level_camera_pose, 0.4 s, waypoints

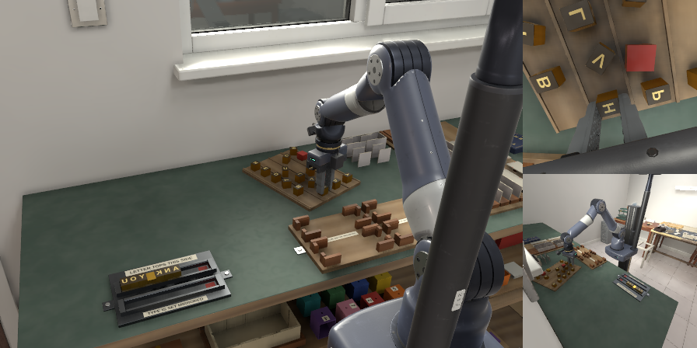R 182 695 1128, 0 100 0, 74 0 67, 23. Base. Camera 728, 1 50 86, 100 -1 0
R546674532500600500574500567023 B500500500

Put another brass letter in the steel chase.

R545668532500600500574500567000
